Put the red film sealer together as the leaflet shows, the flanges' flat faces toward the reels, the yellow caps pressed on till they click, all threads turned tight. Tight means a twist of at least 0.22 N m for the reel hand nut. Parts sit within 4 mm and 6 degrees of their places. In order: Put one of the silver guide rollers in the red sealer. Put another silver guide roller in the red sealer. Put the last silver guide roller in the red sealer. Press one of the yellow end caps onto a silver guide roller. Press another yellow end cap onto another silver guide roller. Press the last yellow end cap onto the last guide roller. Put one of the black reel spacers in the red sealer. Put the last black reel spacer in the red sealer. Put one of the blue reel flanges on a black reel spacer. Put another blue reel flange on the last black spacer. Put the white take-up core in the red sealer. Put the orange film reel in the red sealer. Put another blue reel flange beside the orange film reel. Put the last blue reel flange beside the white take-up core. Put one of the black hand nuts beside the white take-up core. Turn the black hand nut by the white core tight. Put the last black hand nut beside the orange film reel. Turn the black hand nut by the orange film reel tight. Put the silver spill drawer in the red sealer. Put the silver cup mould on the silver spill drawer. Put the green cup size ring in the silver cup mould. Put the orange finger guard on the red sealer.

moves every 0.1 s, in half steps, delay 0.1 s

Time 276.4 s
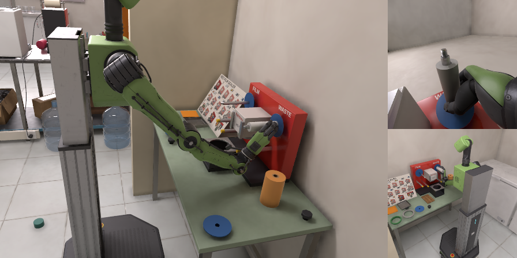C526 R591626527560457567516424438031t516523624i521567625m504570625r488565621e503629493

R502502501500500500500t497519495r501497499
hold
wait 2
R502502501
hold
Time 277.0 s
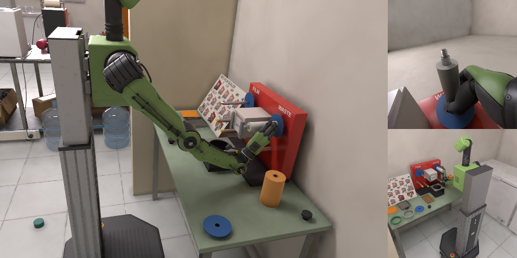C526 R591626527560457567516424437031t516523624i521567625m504570625r488565621e503629493

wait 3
Rt498511498i500496499m500496499r500499500
Rt500501500i500499500m500499500r500499500
Rt500499500i500501500m500501500r500501500
Rt500497500i500502500m500502500r500503500
Rt499497500i500504500m500504500r500504500
Rt499494500i500508500m500507500r500511500
Rt499493500i500509500m500507500r500511500
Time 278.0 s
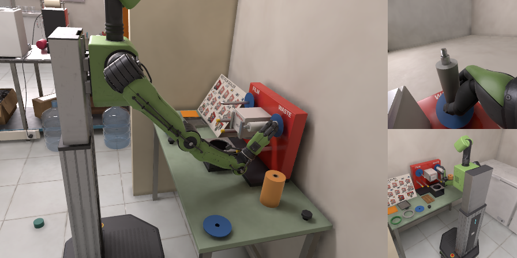C526 R591626527560458567516424438039t516519625i521572625m504574625r488569622e503629493

Rt499495500r500509500
Ri500503500
hold
R500502496
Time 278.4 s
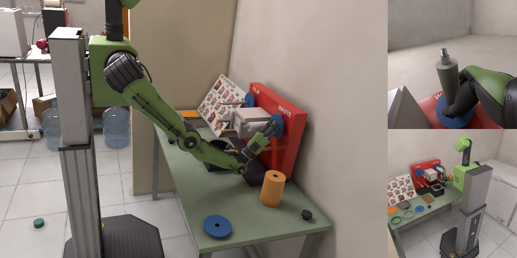C526 R591626527560457567516424437052t515513625i521579625m503580625r488580622e503629493

R498506486499500502500
R497516472
R496528454497500503500
R501530439495500506500t500493500i500508500m501507500r500508500
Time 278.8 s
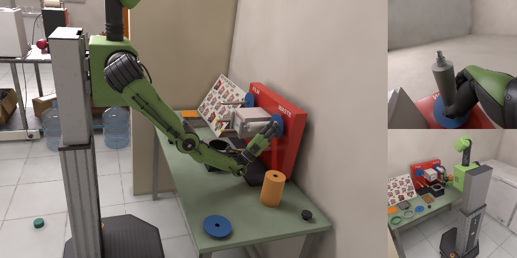C526 R591629523561459568517423438052t515513625i521580625m503580625r488580622e502631490

R502522422491500511500t500485500i500516500m501515500r500516500
R500506421488498512500t500478499i500519501m500522500r500521500
R492492435487498514500r500513499
R486478454486498516500i500506499r500508499
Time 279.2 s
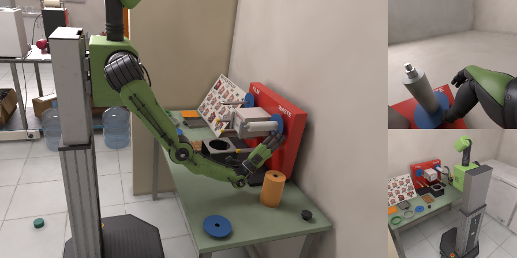C526 R590632507563469571524420445091t515494625i521600626m504600626r488600622e491640475

R476468470485496518500i500503499
R469462482487496518500
R460460491486496522500
R452462498483498528500
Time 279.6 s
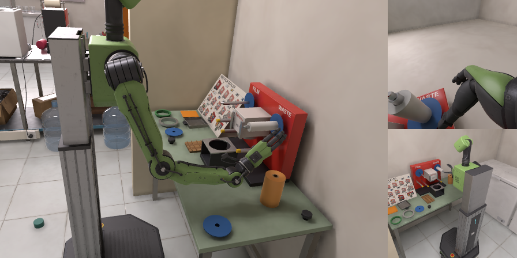C526 R585626500564486576537419454096t515490624i521602626m504604625r488604621e475645460

R451470502483500534500
R455484502482502536500
R464502497482506540500
R475522487481512546500
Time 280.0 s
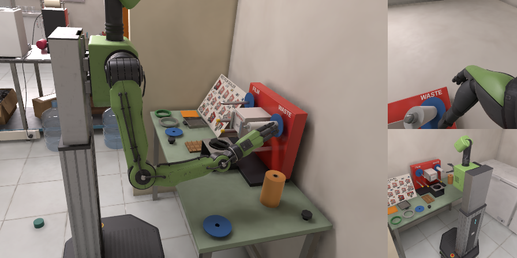C526 R574622500564513575557426464096t515490624i521602625m504604625r488604621e462645447

R487538475481516551500
R498550462483522552500
R509560451485528553500
R519562443488532552500
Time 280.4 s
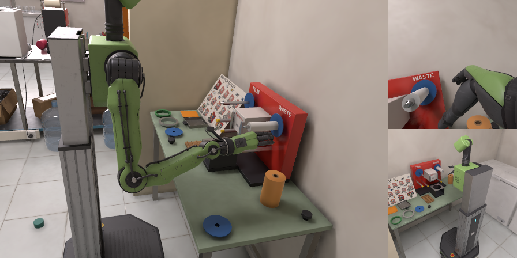C526 R572632493562547563577448463096t515490624i521602625m504604625r488604621e460642440

R530558439493536550500
R541550444503540547500
R554536454512542543500
R557520471517538534500
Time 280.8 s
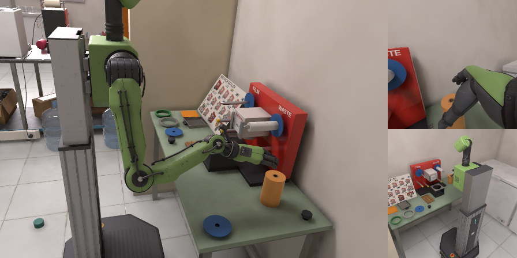C526 R579645480556569546577476441096t515490624i521602625m504604625r488604621e470642445

R552502491521530522500
R541492501517520512500
R525492503510512507500
R511494500505506502500
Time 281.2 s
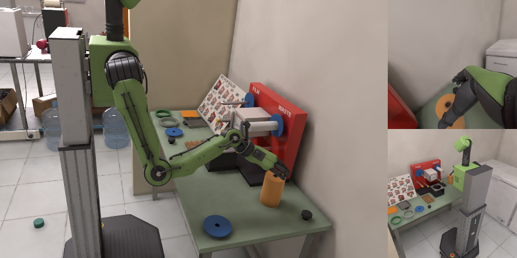C526 R589646478554571545566497425096t515490624i521602625m504604625r488604621e481641453

R504496500502502501500
hold
R500500500
hold
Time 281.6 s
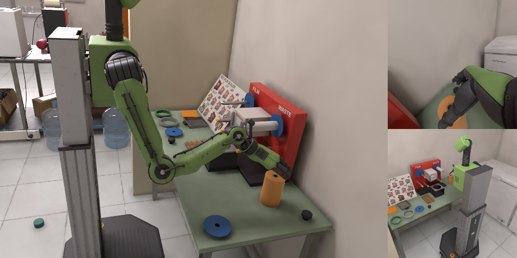C526 R590646478554571545565499424096t515490624i521602625m504604625r488604621e482640453

hold
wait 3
R512538508502496501500
R521576516502492501500
R519584515502492501500
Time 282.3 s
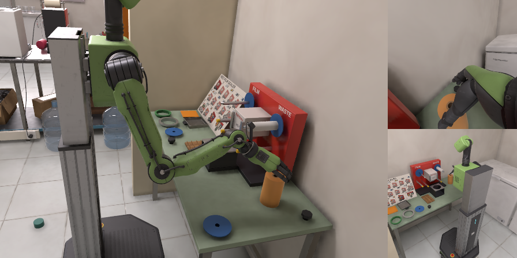C526 R592654480553571547567499426096t515490624i521602625m504604625r488604621e481641456

R509572509502494501500
R502558501500496500500
R500548500500496500500
R500538500
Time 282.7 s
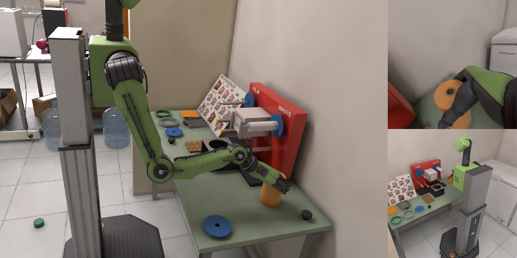C526 R593667481551571549570500429096t515490624i521603625m504604625r488604621e480643458

R500532500500498500500
R498524499i500502500
R498518499
R500510500
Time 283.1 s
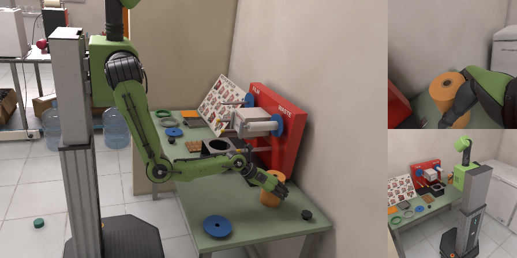C526 R593672481550571550571500429096t515490624i521604625m504604625r488604621e479643459

hold
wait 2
Rt500507501i500498501m500495500r500494500
hold
Rt500506501m500495500r500494500
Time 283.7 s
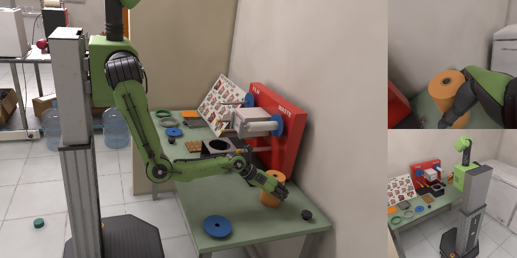C526 R593673481550571550571500429094t515494624i521604625m504601625r488601621e479643459

Rt500504500i500495501m500495500r500494500
Rt500503500i500501500m500495500r500494500
Rt500503500m500495500r500494500
Rt500503500m500495500r500494500
